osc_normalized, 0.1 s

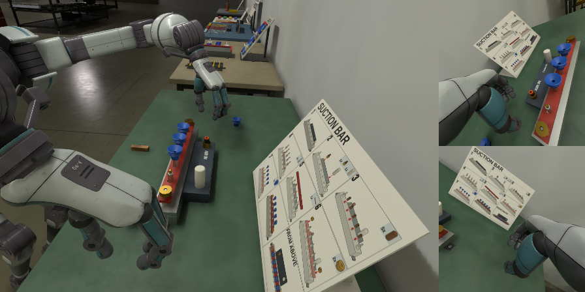R 892 -282 182, 0 0 -100, 96 27 0, 38, tips 21 29 153, 34 87 155, 9 87 154. L 799 292 134, 0 1 -100, -93 36 0, 53, tips 21 -21 154, 34 -95 155, 9 -94 155. Base. Camera 1069 -444 497, -25 80 -54, 94 33 5

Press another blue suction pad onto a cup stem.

[0.000, 0.000, 0.000, 0.000, 0.000, 0.000, 0.37, 0.000, 0.000, 0.000, 0.000, 0.000, 0.000, 0.000, 0.000, 0.000, 0.038, 0.131, -0.028, -0.001, 0.002, 0.016, 0.11, 0.000, 0.000, 0.000, 0.000, 0.000, 0.000, 0.000, 0.000, 0.000, 0.000, 0.000, 0.000]
